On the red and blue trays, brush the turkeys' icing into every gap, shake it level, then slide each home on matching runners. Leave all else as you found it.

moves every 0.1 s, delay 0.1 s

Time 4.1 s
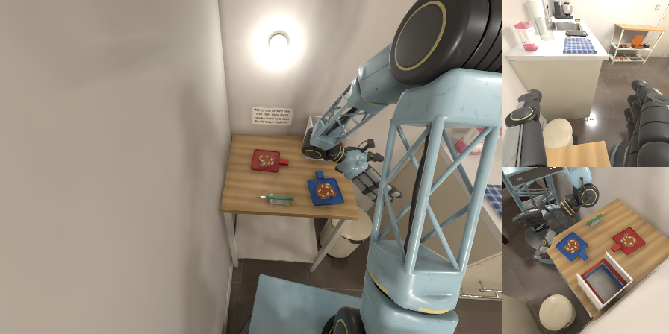C550 R615661370590538479478498403152t500408676i530590678m500590678r470590678e564534328

hold
Rr500503499
Rr500513494
Rr500520490
Rr500528482
Rr500522485
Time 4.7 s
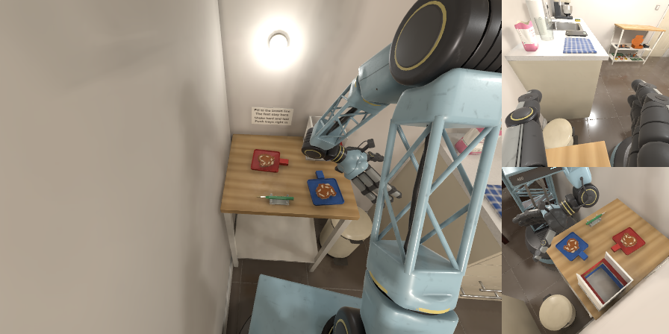C550 R615661370590538479478498403152t500408676i530590678m500590678r470605672e564534328

Rr500515489
Rr500508494
hold
hold
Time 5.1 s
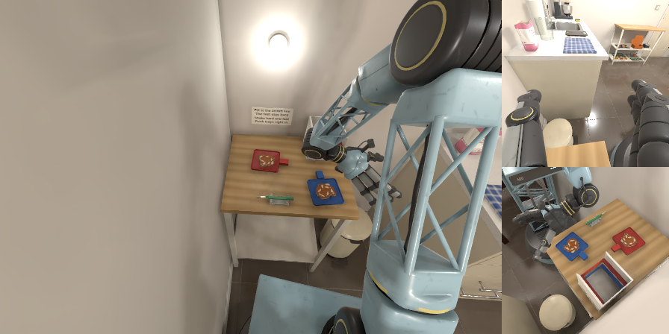C550 R615661370590538479478498403152t500407676i530590678m500590678r470624657e564534328

R495500500503504503500t500504500i500497500m500497500
R488501501508509508500t500507500i500493500m500493500
R481502502513514512500t500510500i500490500m500490500
R478503501515517515500t500511500i500489500m500489500
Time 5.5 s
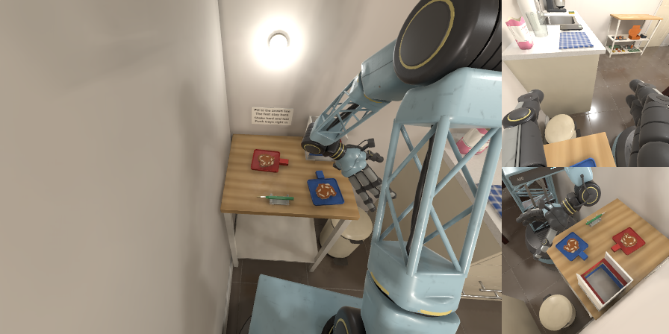C551 R612661370585546474470503405149t500412676i530585679m500585679r470623658e565533327

R476504501516520516500t500510499i500490499m500490499
R476504501516521517500t500508499i500490499m500490499
R475504502515522517500t500506500i500490500m500490500
R476504501514522516500t500506500i500489500m500489500
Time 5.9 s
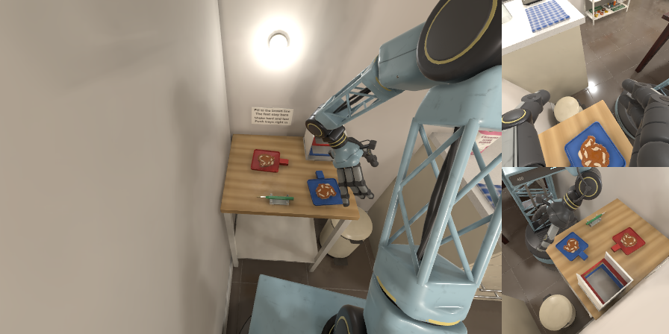C551 R601664370564569467443514419124t500424676i530571678m500571678r470623658e568528320

R476505501514523516500t500507500i500488500m500488500
R476506500513524516500t500508500i500488500m500488500
R476505501511524516500t500508500i500489500m500489500
R475506501510525515500t500508500i500489500m500489500
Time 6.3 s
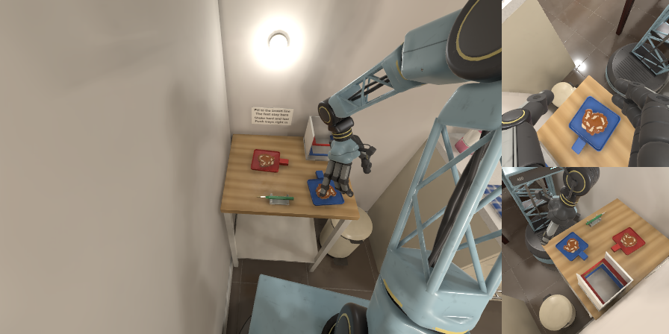C550 R590666370536587465417513446104t500431676i530558678m500558678r470623658e572525314

R475507500509526515500t500509500i500488500m500488500
R475508499508527515500t500510500i500488500m500488500
R475508500506527515500t500510499i500488500m500488500
R475508500504527515500t500510500i500488500m500488500
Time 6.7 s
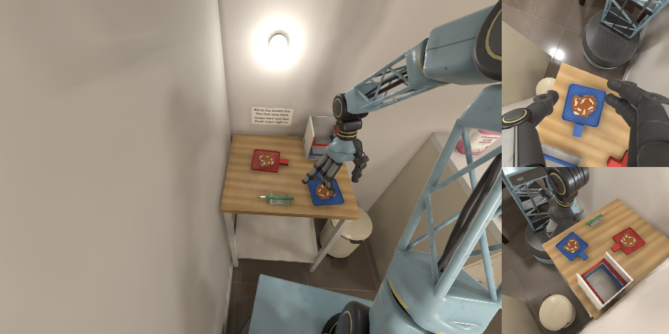C550 R579670371506595469402500481081t500440676i530545678m500545678r470623658e577523310

R475509500503527514500t500510500i500488500m500488500
R475510499501528514500t500510500i500489500m500489500
R474510499499528514500t500511500i500495500m500495500
R474510500498528514500t500512500i500496500m500496500
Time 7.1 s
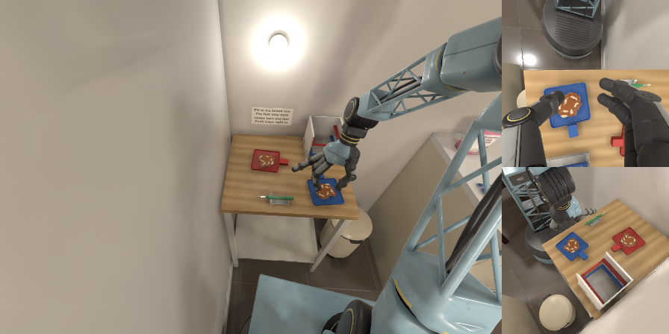C550 R567673371477594476404481519057t500451676i530531678m500531678r470623658e583524309

R474511499497528514500t500512500
R474511498495527514500t500512500
R473512499494527513500t500503499i500497499m500497499r500501499
R473513499492527513500t500511497i500490498m500490498r500498501
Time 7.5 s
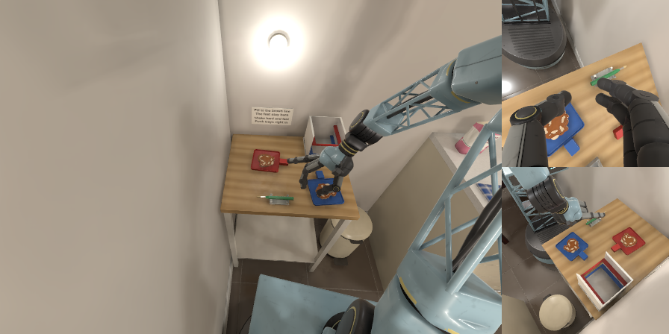C550 R556677372452587485423468555042t500464676i530529678m500529678r470623658e590527310

R473512499491527513500t500502500i500500501m500500501r500501499
R473512499490526513500t500502500i500500501m500500501
R473513499489526513500t500501501i500505501m500505501
R472513498488526513500r500505496
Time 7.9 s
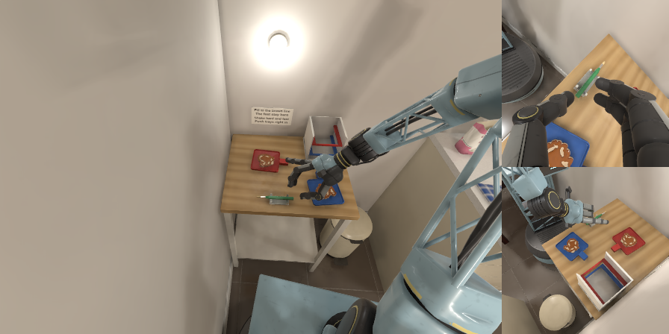C550 R544682372435576496455466583035t500468675i530526678m500526678r470621660e598532313

R473513498487525513500
R472513498487524513500r500502498
R476512498489521511500
R482509498492515508500
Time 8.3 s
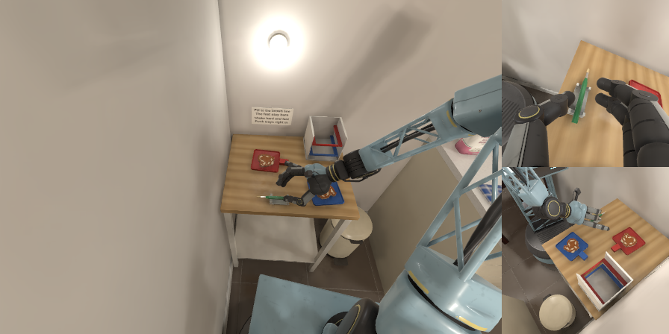C550 R532687372423564508492478597036t500469676i530528678m500528678r470624657e609540317

R490505499495509505500
R495502499
hold
hold
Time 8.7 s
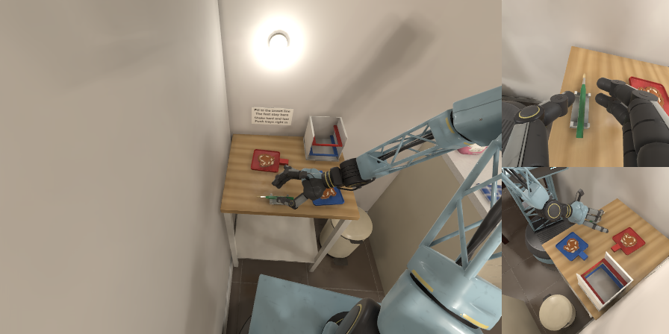C551 R528689372421560513504484599036t500469676i530528678m500528678r470624657e615546318

hold
R500502500
R499512500500501500500t500503500i500496500m500496500
R498523500500502500500t500507500i500493500m500493500
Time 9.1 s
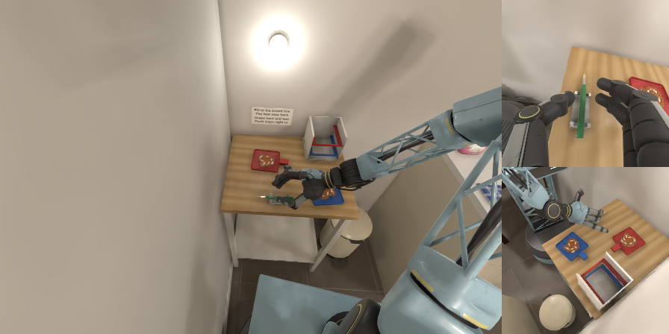C550 R528690372421560513504484599036t500469676i530528678m500528678r470624657e615546319

R498525500t500510500i500489500m500489500e514524513
R499519500500501500500t500511500i500489500m500489500e509518510
R499510500t500506498i500495498m500495498r500498501e504509506
Rt500500501i500499500m500499500r500500499
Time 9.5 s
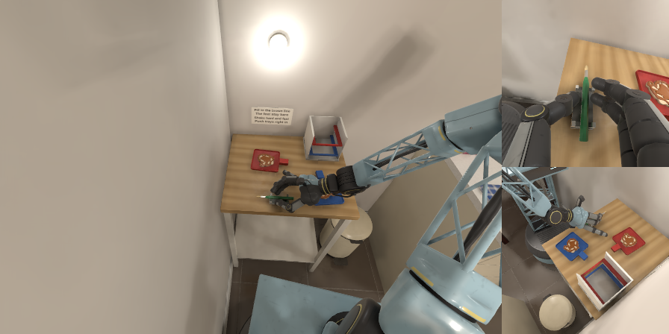C550 R528698372421559514506484599015t500479676i530518678m500518678r470624657e620555323

Rt500501500i500498500m500498500r500501499
Rt500502500i500499500m500499500r500501499
Rt500513495i500490496m500490496r500498502
Rt500502500i500499500m500499500r500501500
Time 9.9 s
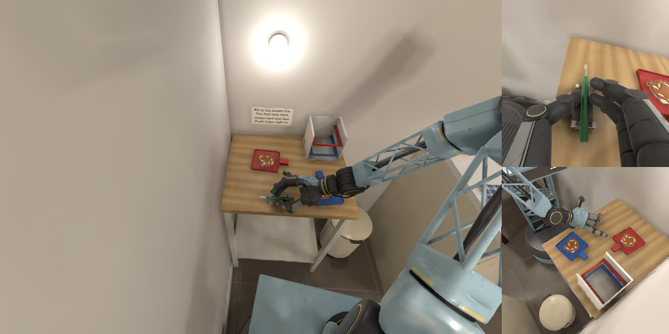C550 R528699372421559515506484599012t500481675i530516678m500516678r470624657e621556324

Rt500502500i500499500m500498500r500500501
Rt500506498i500497500m500493498r500495504
Rt500513495i500491497m500487495r500493506
Rt500511495i500493497m500489496r500489509
